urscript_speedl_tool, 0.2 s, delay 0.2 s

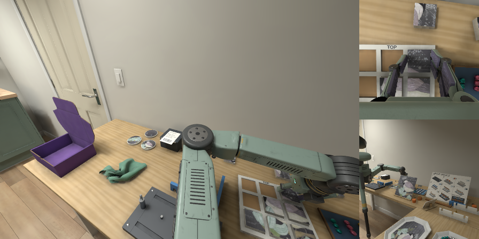R 432 488 314, 13 90 41, 94 1 -33, 55. Base. Camera 526, 0 47 88, 100 0 0

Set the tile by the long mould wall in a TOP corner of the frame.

speedl(in_tool([0.000, 0.000, 0.000, -0.02, 0.01, -0.01]), a=5)
rq_move(114)
set_base([0.000, 0.000, 0.00])
